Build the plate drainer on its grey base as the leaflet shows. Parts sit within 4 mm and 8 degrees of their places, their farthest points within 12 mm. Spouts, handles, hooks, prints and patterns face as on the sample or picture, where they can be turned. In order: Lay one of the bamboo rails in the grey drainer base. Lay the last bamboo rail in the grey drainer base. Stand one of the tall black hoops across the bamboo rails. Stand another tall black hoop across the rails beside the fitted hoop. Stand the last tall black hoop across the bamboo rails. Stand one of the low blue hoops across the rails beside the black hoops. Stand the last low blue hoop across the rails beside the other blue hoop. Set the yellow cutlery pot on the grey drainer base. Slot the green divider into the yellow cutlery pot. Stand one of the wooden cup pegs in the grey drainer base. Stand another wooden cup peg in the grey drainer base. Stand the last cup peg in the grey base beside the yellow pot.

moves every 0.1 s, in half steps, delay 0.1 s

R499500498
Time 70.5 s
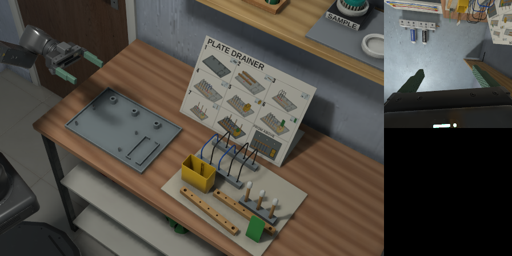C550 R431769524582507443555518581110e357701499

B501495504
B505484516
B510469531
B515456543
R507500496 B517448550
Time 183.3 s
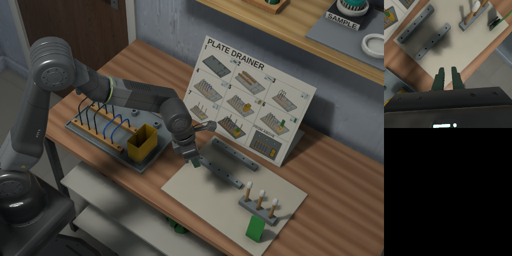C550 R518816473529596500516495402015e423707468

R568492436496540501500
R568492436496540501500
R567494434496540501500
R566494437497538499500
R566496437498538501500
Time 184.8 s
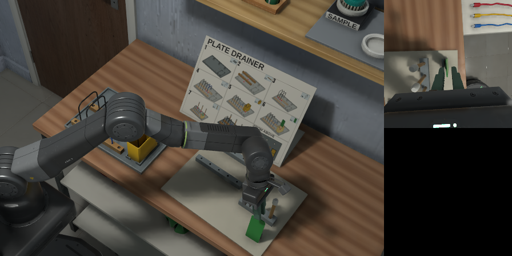C550 R563822432515596476442488419015e466743458

hold
hold
R498506501
R498518501
R498530501501498502500
R497534499
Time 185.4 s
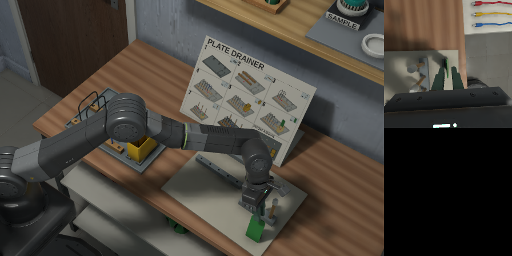C550 R563825432515596476443488419015e466743458

R497528499
R497518499
R497508499
hold
hold
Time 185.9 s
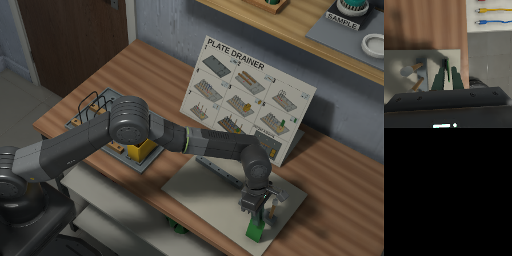C550 R563831432514596476443488418015e468746458

R497496499500500500485
hold
hold
hold
hold
hold
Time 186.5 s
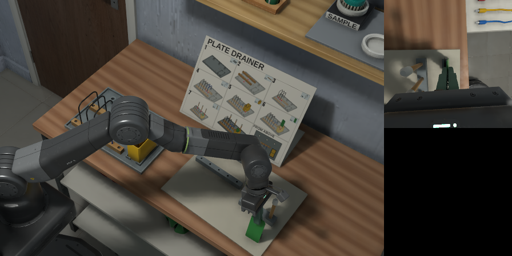C550 R563831432514596476443488419001e468746458

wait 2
R498486504
R496474505
R483464511
R466462521
R442458536
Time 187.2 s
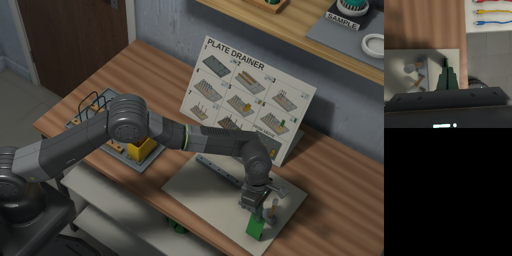C550 R562827433514596476443488419001e466743459

R422458549502500499500
R411462557
R410466563503500498500
R412472566
R413472568504500499500
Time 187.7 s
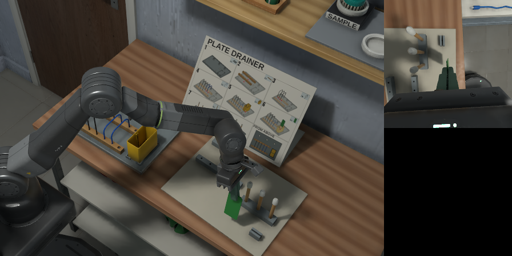C550 R543817447515596477443490418001e449724464

R412474570504500499500
R413474572503500498500
R416476573503500498500
R417476574
R417476574504500499500
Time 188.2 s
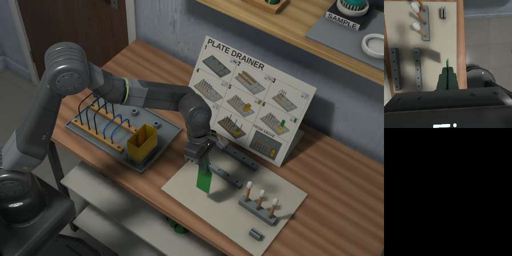C550 R521811465518596480443493418001e429711470

R418478576
R418478576504500499500
R420480578503500498500
R420480578503500498500
R421482579
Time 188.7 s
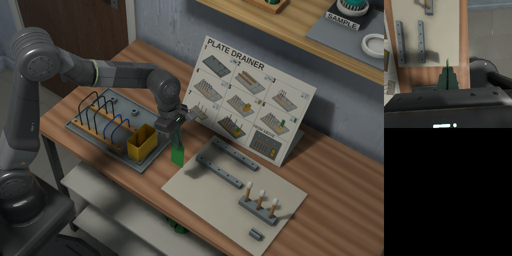C550 R499805486519597483443497418001e411703473

R421482579504500499500
R421486579
R423490573504498499500
R431498565
R447508550
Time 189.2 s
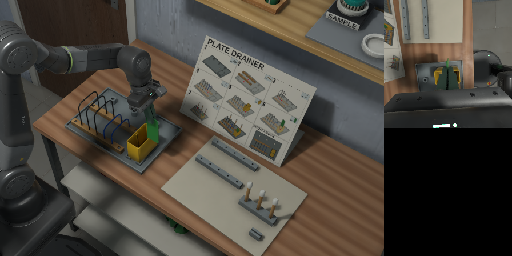C550 R478801506521597485444499417001e398699473

R463516534
R481520518
R493518504
R499512498
hold
